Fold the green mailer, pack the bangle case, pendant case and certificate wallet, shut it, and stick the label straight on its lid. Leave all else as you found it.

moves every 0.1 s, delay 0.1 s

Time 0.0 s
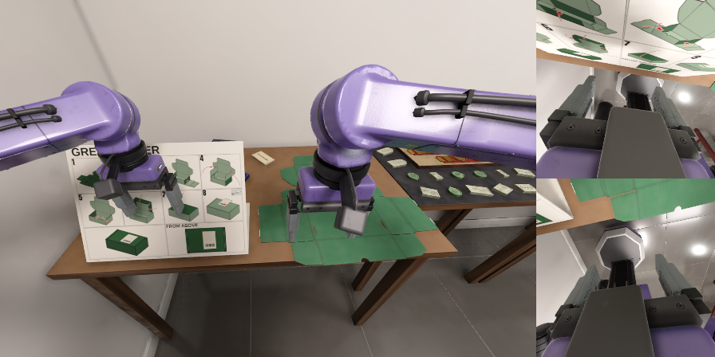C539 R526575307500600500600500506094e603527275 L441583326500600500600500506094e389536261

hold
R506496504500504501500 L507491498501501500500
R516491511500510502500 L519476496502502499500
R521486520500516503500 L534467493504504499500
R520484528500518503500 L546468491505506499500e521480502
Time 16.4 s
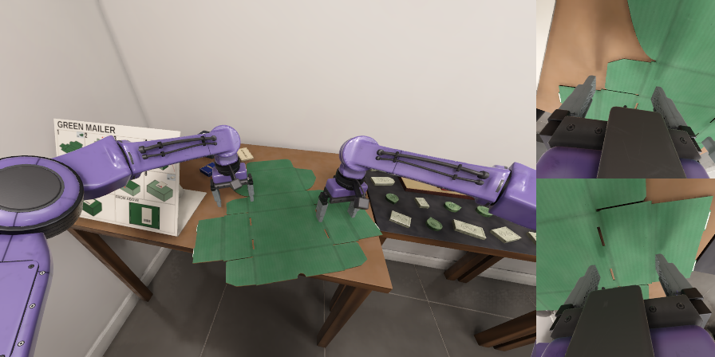C539 R552616354496600498598504520094e609552292 L476616367505600501598495520094e428545297

R487500563e452512534
R488500560e450517532
R492501542
hold
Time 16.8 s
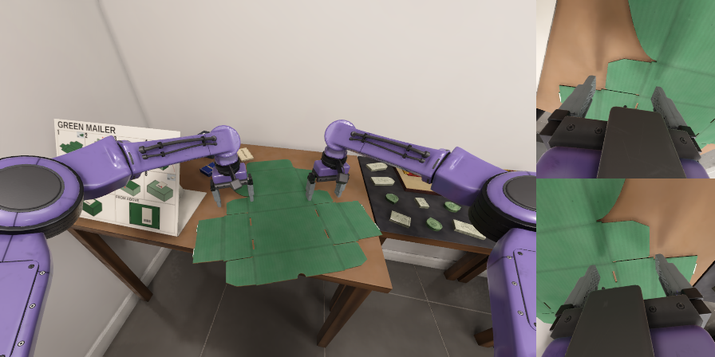C539 R548616378496600498598504520094e588557306 L476617367504600501598495520094e428545297

hold
L501499499
hold
R500502500 L501502500
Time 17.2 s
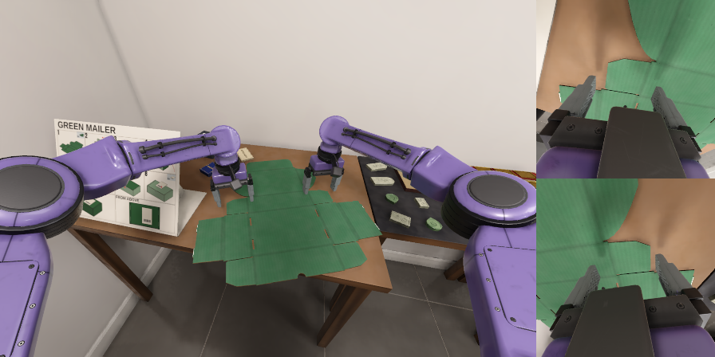C539 R547616381496600499598504520094e587557307 L476617367504600501598495520094e428545297

R503512497501501500500 L502512500500502500500e499508504
R506522494501503500500 L504522500500504500500e501513507
R506524495 L504524500e501513507
R503518498 L503518501
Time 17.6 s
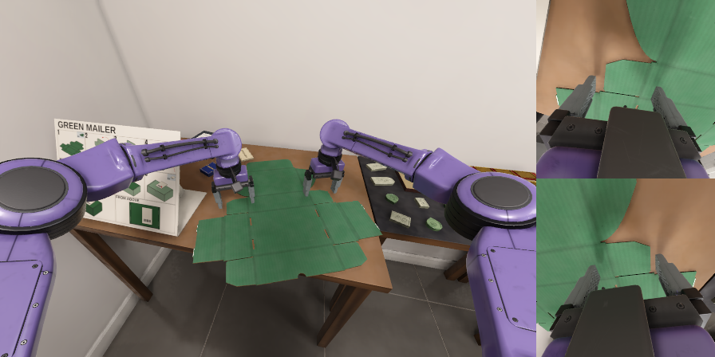C539 R548620380496600500598504518094e589558306 L477620367504600501598495518094e428547298

R500509499 L501509500
L500503499500500500500
R500503499
hold
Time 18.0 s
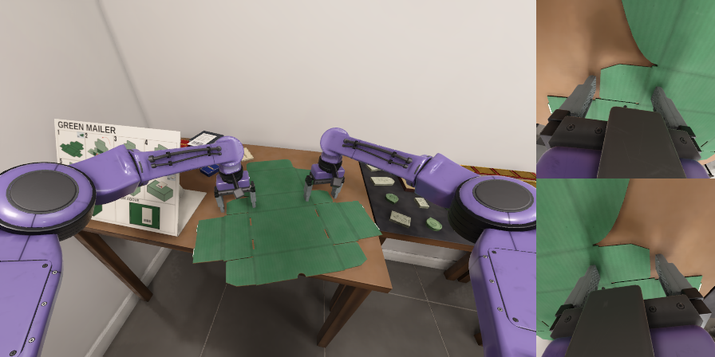C539 R549624379496600500598503517094e591559306 L477624367504600501598496517094e429549299

hold
R495502499 L503502500
R491501499 L506501501
R490500499 L507500501
hold
